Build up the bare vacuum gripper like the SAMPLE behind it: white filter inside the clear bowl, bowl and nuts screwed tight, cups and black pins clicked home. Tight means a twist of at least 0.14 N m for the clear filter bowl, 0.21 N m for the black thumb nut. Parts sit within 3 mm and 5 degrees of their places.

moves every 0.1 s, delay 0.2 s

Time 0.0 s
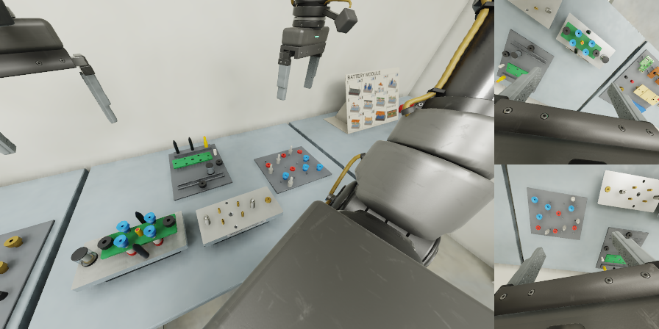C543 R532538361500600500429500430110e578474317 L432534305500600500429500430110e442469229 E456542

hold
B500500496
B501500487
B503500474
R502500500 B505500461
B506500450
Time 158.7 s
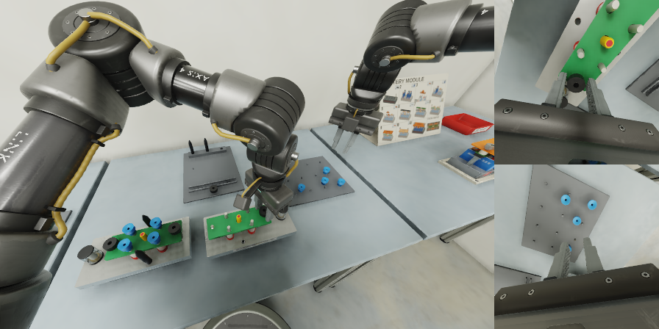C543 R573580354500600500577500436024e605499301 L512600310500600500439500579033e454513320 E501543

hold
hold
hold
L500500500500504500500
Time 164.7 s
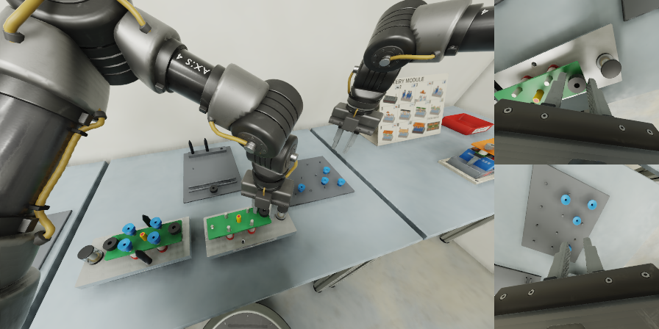C543 R573580354500600500577500436024e605499301 L512601310500600500599500487034e456503314 E501543

L500500499500443500500
L500500499500444500500e499507505
L500500500500444500500
L500500500500444500500
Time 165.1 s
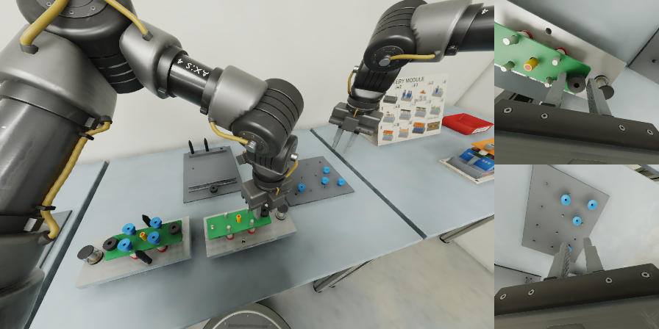C543 R573580354500600500577500436024e605499301 L512601310500600500576500565034e455507316 E501543

L500500500500443500500e499507504
L500500500500444500500
L500500500500444500500
L499500500499444500500
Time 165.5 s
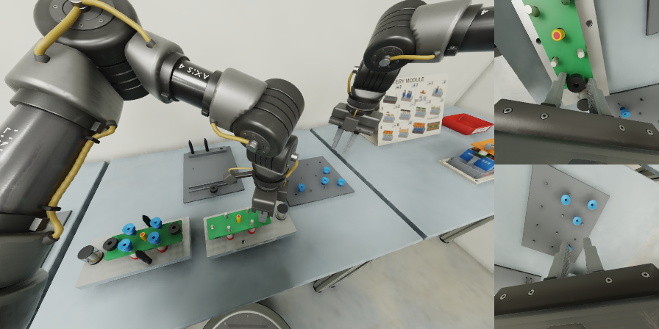C543 R573580354500600500577500436024e605499301 L512601310500600500505500600034e454510318 E501543

L499500500500447500500e499506503
L500500499500466500500
hold
hold
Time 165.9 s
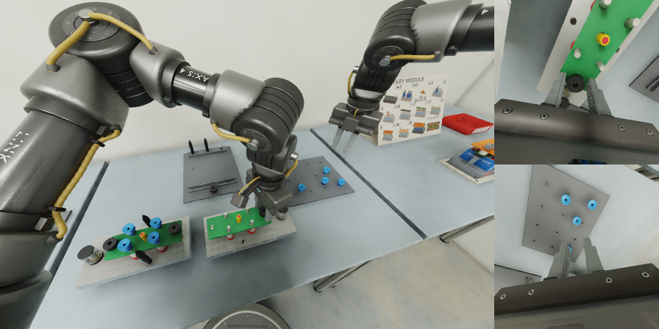C543 R573580354500600500577500436024e605499301 L512600310500600500439500580034e454513319 E501543

L500500500500500500466
hold
hold
hold
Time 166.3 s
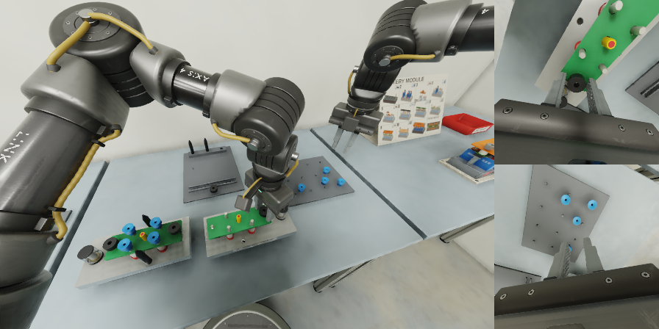C543 R573580354500600500577500436024e605499301 L512600310500600500438500579025e454513320 E501543

L499500500500504500500
L499500500500523500500
L499500500500543500500
L499500500500553500500e502491495
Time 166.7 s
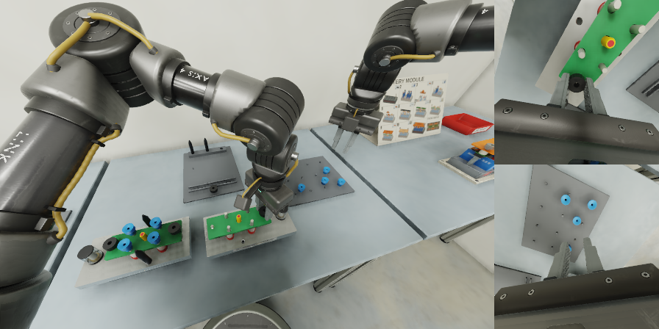C543 R573580354500600500577500436024e605499301 L512600310500600500449500586025e454513319 E501543

L499500500500555500500
L499500500500555500500
L499500500500555500500
L499500500500555500500e502491494
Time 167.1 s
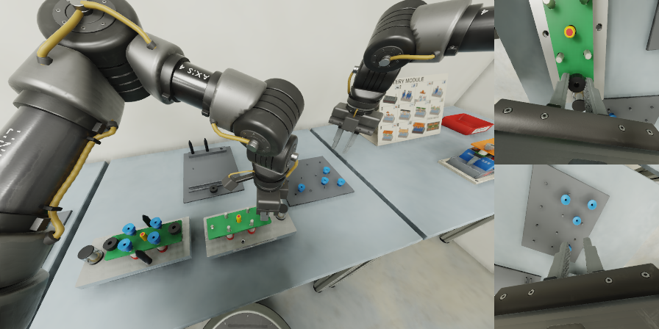C543 R573580354500600500577500436024e605499301 L512601310500600500535500594025e454510318 E501543

L499500500500555500500
L499500500500556500500
L499500501500556500500
L499500501500556500500e503490493
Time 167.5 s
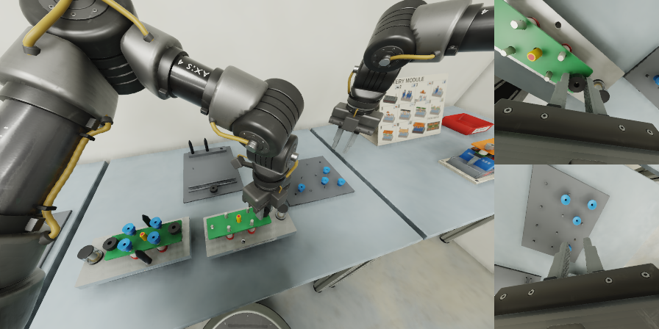C543 R573580354500600500577500436024e605499301 L512600310500600500592500539025e455506316 E501543

L499500501500555500500
L500500501500555500500
L500500501500555500500
L500500501500555500500e504491493
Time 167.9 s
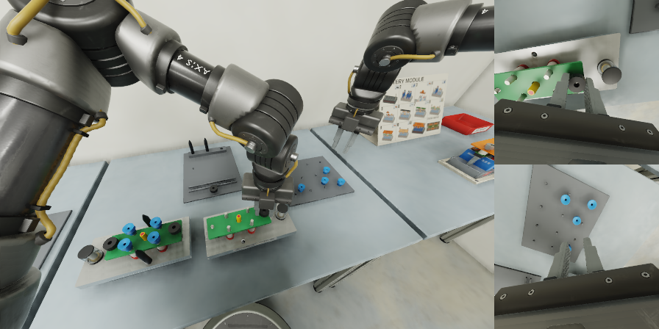C543 R573580354500600500577500436024e605499301 L512601310500600500595500470025e456503314 E501543

L500500501500555500500
L500500500500555500500
L500500500500555500500
L500500500500555500500e504491492
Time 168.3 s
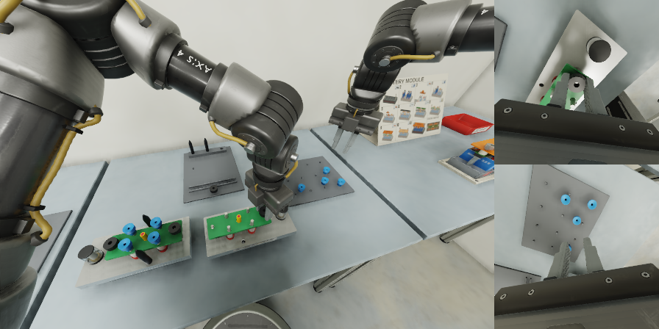C543 R573580354500600500577500436024e605499301 L512601310500600500535500406025e457500311 E501543

L500501500500555500500
L500501500500555500500
L500501500500556500500e504492492
L500501500500556500500
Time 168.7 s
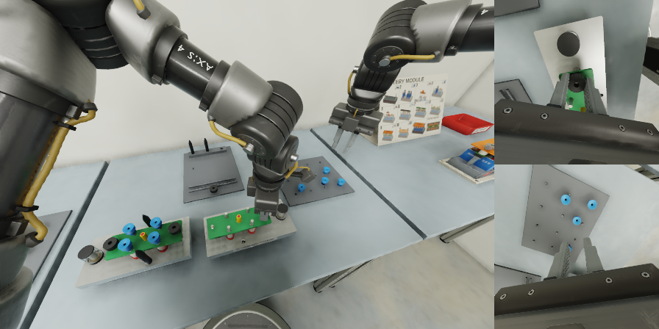C543 R573580354500600500577500436024e605499301 L512601310500600500466500406025e459496308 E501543

L500501500500553500500
L500501500500535500500
hold
hold
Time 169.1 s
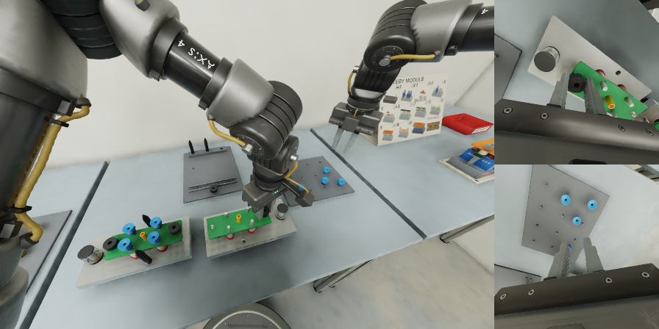C543 R573580354500600500577500436024e605499301 L512601310500600500415500447026e460494305 E501543

L500500500500502500500
L500500500500502500510
L500500500500502500508
hold
hold
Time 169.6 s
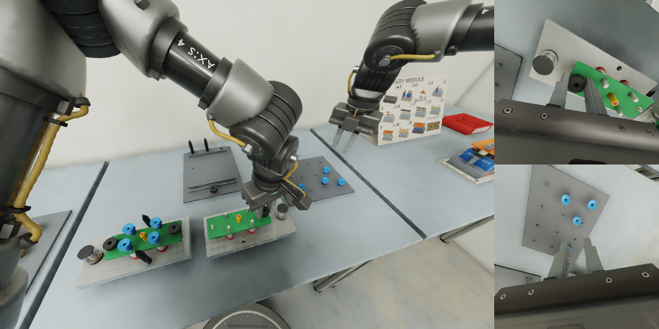C543 R573580354500600500577500436024e605499301 L512601310500600500414500449028e460494305 E501543

L499499500
L499491500
L499483500
L498479502500498500500
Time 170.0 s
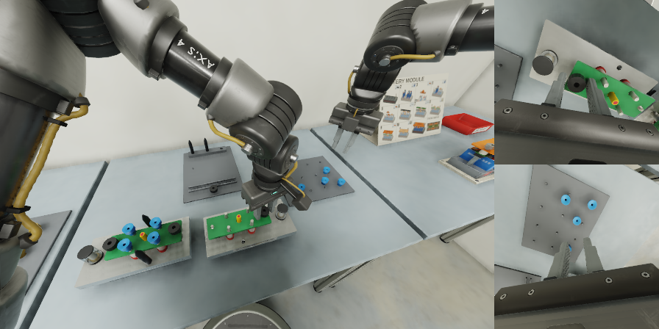C543 R573580354500600500577500436024e605499301 L512599310500600500413500450034e459493305 E501543

L495480504500494500500
L492486506500488500500
L491494508500484500500e490496500
L490499508500482500500
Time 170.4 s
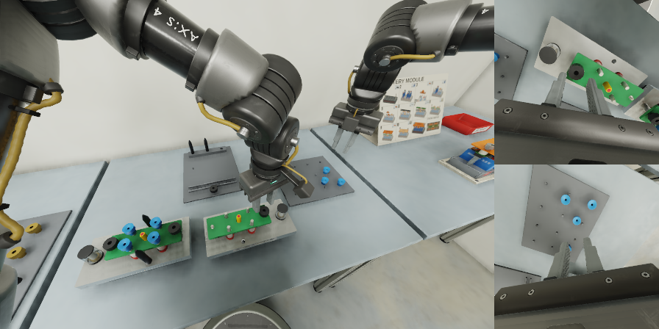C543 R573580354500600500577500436024e605499301 L510591312500600500420500440034e455489302 E501543

L490501508500481500500
L490503508500481500500
L490504509500481500500
L489504508500481500500
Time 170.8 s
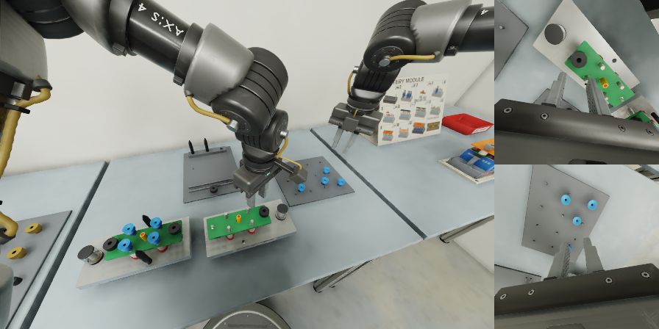C543 R573580354500600500577500436024e605499301 L505592316500600500439500421034e451490304 E501543

L490503508500480500500
L490503508500481500500
L490503508500481500500
L490503508500481500500
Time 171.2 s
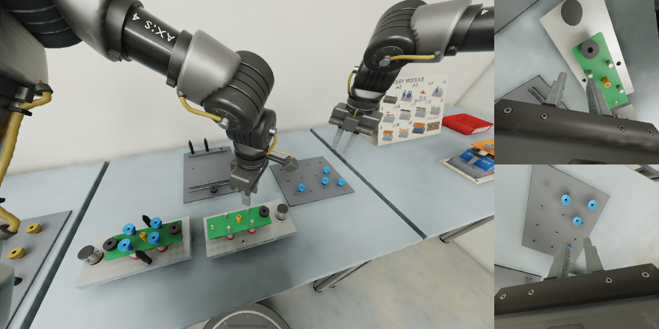C543 R573580354500600500577500436024e605499301 L501594319500600500464500407034e447492307 E501543

L490503508500481500510e493502502
L489503508500481500500e493502502
L490503508500481500500
L490503508500482500500
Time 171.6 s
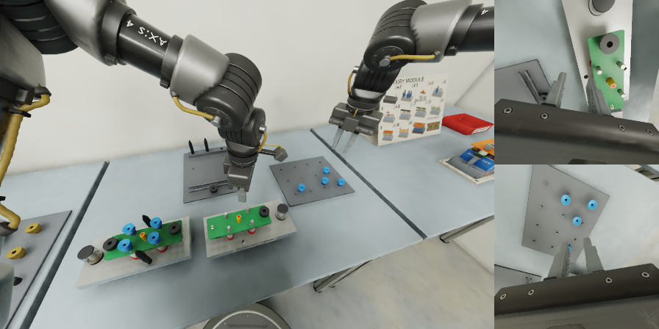C543 R573580354500600500577500436024e605499301 L497595322500600500488500401039e443493308 E501543

L490503508500481500500
L490503508500481500500
L490503508500481500500
L490503509500481501500
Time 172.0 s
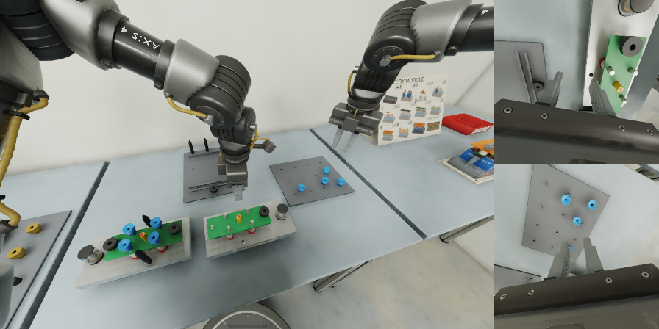C543 R573580354500600500577500436024e605499301 L493596326500600500520500402044e439496311 E501543

L490503509500481501500
L490503508501481500500
L489504508501481500500
L489504507500482500500
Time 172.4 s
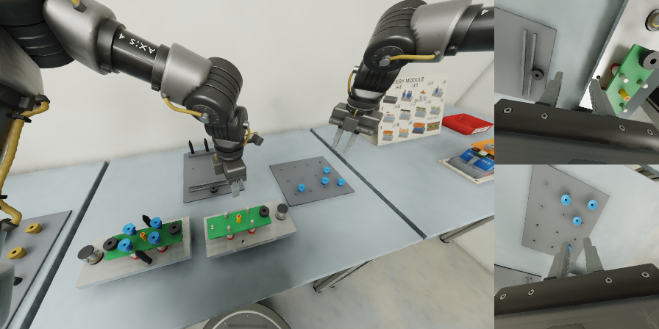C543 R573580354500600500577500436024e605499301 L489597329500600500543500410044e435498313 E501543

L490503508500482500500
L490503509500481500500
L490503508500481500500e493503501
L490503508500481500500
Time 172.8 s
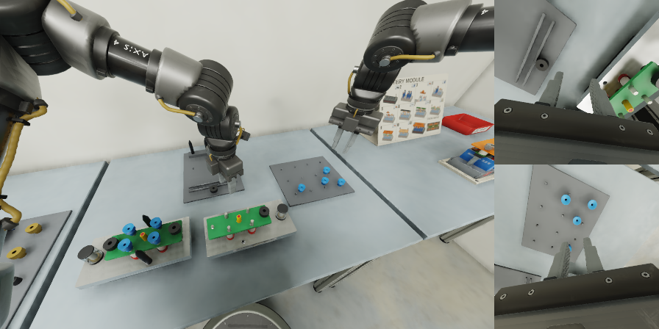C543 R573580354500600500577500436024e605499301 L484599333500600500566500425044e431501314 E501543

L490503508500481500500
L490503508500481500500
L490503508500481500500
L490503508500481500500
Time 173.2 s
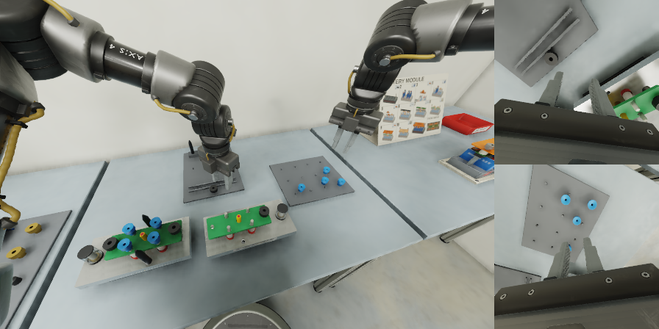C543 R573580354500600500577500436024e605499301 L480600336500600500584500446044e428502315 E501543

L490504508500481500500
L491505508500481500500
L491505507500481501500
L491506507500481501500
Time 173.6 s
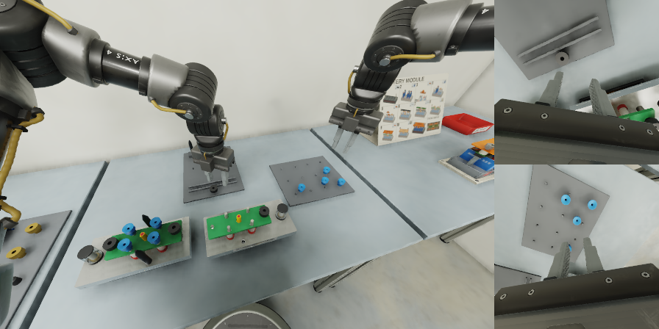C543 R573580354500600500577500436024e605499301 L476602340500600500596500472044e424505317 E501543

L492508507501481500500e495505503
L493509506501481500500
L493510504500482500500
L495511504500481500500
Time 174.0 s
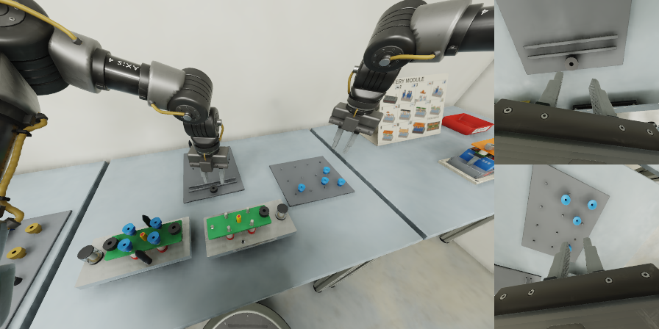C543 R573580354500600500577500436024e605500301 L472606343500600500600500504044e422508318 E501543

L496513504500482500500
L497515502500488500500
L498516501500495500500
L499510501
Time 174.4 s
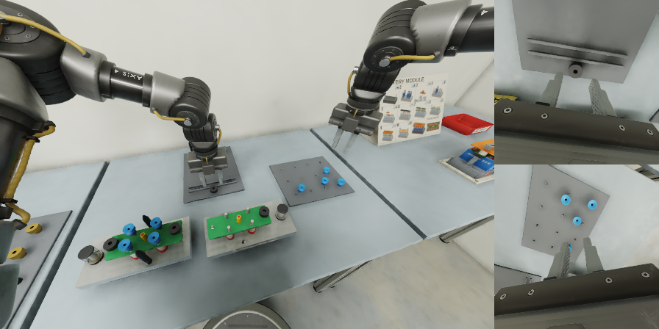C543 R573580354500600500577500436024e605500301 L471612344500600500597500525044e420513320 E501543

hold
hold
hold
hold
L500507500
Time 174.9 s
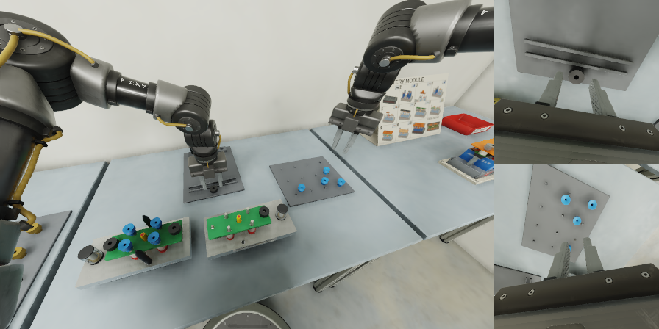C543 R573580354500600500577500436024e605500301 L470614344500600500597500525044e420515321 E501543

L499514500
L499515500
L500512500500499500500
L500507500
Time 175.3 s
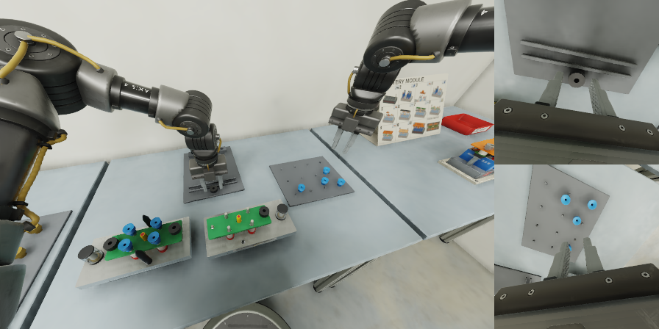C543 R573580354500600500577500436024e605500301 L470618344500600500597500525044e420518322 E501543

L500502499
hold
hold
L500500500500500500460
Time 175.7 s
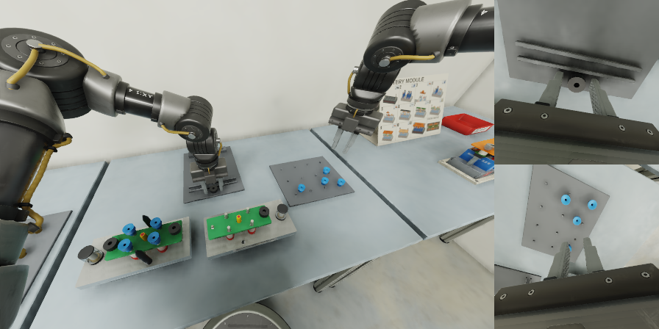C543 R573580354500600500577500436024e605500301 L470620344500600500597500526044e421520323 E501543

L500500500500500500460
L500500500500500500460
L500500500500500500471
L500499500
L500493500
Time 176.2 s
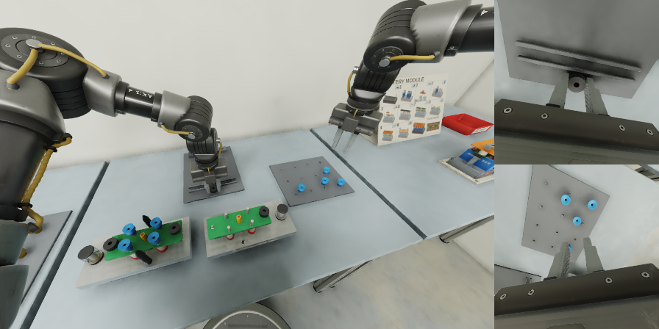C543 R573580354500600500577500436024e605500301 L470620344500600500597500526026e421520323 E501543

L500486499
L501478495500498500500e498483492
L502473490500495500500e498479490
L504473479500489500500
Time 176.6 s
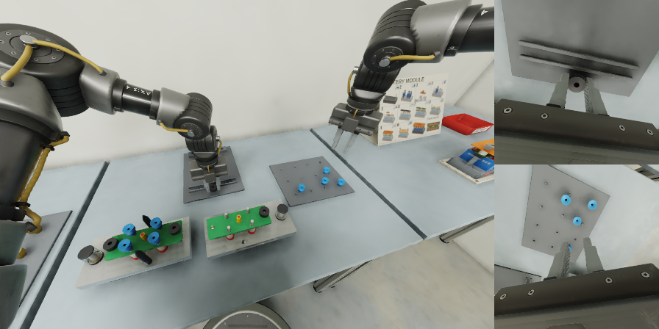C543 R573580354500600500577500436024e605500301 L470614343500600500596500527026e420516321 E501543

L505478470500484500500
L506481465500482500500
L506482463499481500500
L507483462499481500500
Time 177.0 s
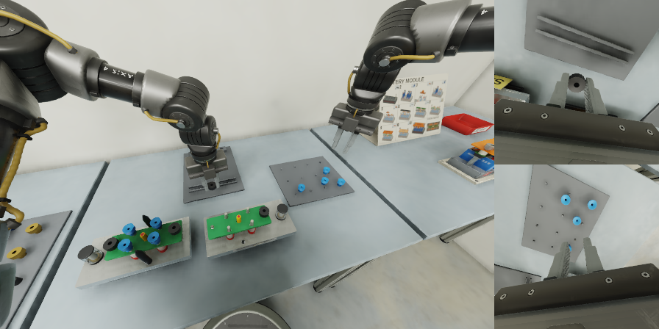C543 R573580354500600500577500436024e605499301 L473604332500600501589499546026e418509317 E501543

L507483462499481500500e503483490
L507483462499482500500
L507483462499482500500
L507485462499481500500
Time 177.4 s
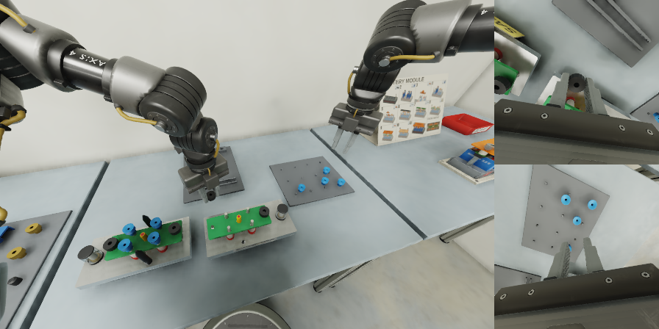C543 R573580354500600500577500436024e605500301 L475598318500600501575500566026e419502313 E501543

L507489464499482500500
L506500472499486500500
L504512482499491500500
L501512493
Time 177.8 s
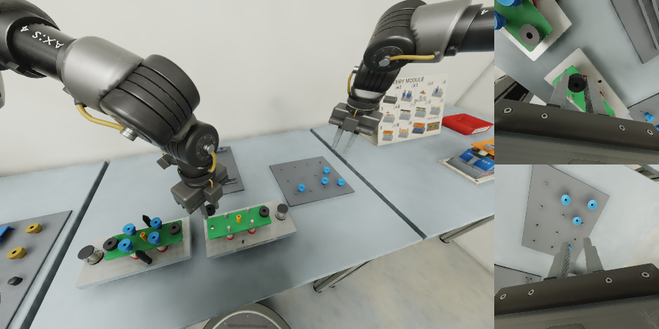C543 R573580354500600500577500436024e605500301 L478593302500600501554500584026e422497311 E501543

L500505499500499500500
L500500500
hold
hold
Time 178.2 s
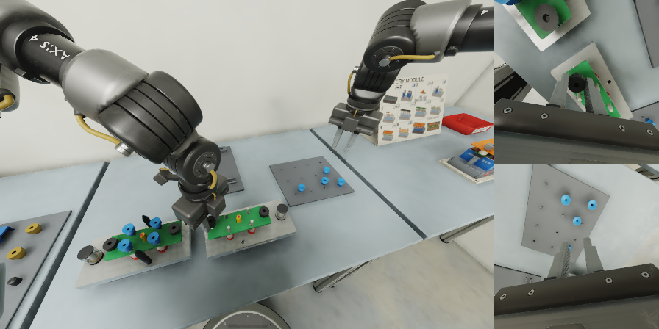C543 R573580354500600500577500436024e605499301 L478596300500600500551500586026e424499312 E501543

hold
L500504500
L499507500
L499508500e503503502
